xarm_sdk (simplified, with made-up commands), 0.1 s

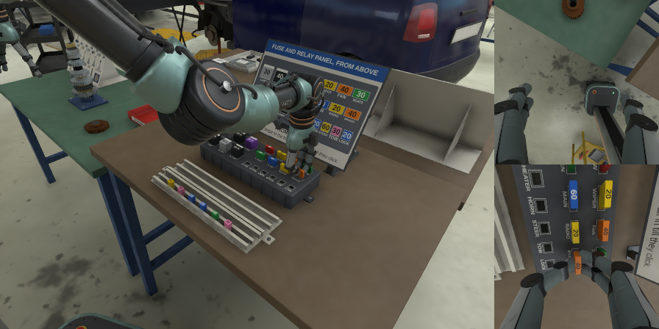R 456 -568 939, 9 -4 -99, 90 -43 10, 2, tips 0 -8 144, 12 11 146, -12 11 146. L 514 361 1084, 0 0 -100, 0 -100 0, 126, tips 0 75 145, 12 -74 147, -12 -74 147. Base. Camera -226 -625 1442, 78 23 -59, 29 -96 1
right.set_servo_cartesian([455.6, -567.8, 938.8, 174.2, 0.1, 64.6])
right.set_gripper_position(15)
right.move_thumb(0.0, -8.5, 144.4)
right.move_index(11.5, 11.1, 145.8)
right.move_middle(-11.5, 10.6, 146.2)
left.set_servo_cartesian([513.7, 360.6, 1083.8, 179.9, 0.1, 0.0])
left.set_gripper_position(850)
left.move_thumb(0.0, 75.1, 145.4)
left.move_index(11.5, -74.1, 146.5)
left.move_middle(-11.5, -74.1, 146.5)
base.move(0.0, 0.0, 0.0)

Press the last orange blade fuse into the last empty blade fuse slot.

right.set_servo_cartesian([455.4, -567.5, 935.7, 174.3, 0.0, 64.5])
right.set_gripper_position(0)
right.move_thumb(0.0, 19.5, 126.4)
right.move_index(11.5, -13.7, 132.9)
right.move_middle(-11.5, -15.4, 132.2)
left.set_servo_cartesian([514.1, 360.1, 1083.9, 180.0, 0.1, 0.0])
base.move(-0.1, -0.1, 0.0)
